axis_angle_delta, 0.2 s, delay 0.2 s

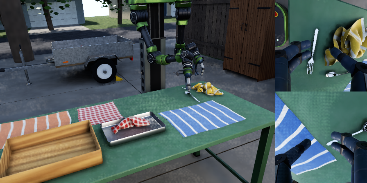R 686 -118 105, 16 0 -99, -82 55 -14, 39, tips 0 -29 146, 12 28 147, -12 27 147. L 455 152 109, 23 0 -97, 97 12 23, 37, tips 0 27 145, 12 -27 146, -12 -27 146. Base. Camera 1813 -954 673, -86 34 -39, 39 92 -5

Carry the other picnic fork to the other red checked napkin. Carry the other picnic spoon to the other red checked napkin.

right position: -2.1 2.4 -1.1; rotation: 0.13 0.18 -0.98 16.5; gripper: 3.2; thumb: 0.0 0.4 -0.1; index: 0.0 -0.2 0.0; middle: 0.0 -0.2 0.0
left position: 0.2 -2.1 -1.5; rotation: 0.02 0.84 -0.54 4.6; gripper: 3.6; thumb: 0.0 -0.1 0.0; index: 0.0 0.1 0.0; middle: 0.0 0.1 0.0
base: 0.0 0.0 0.0
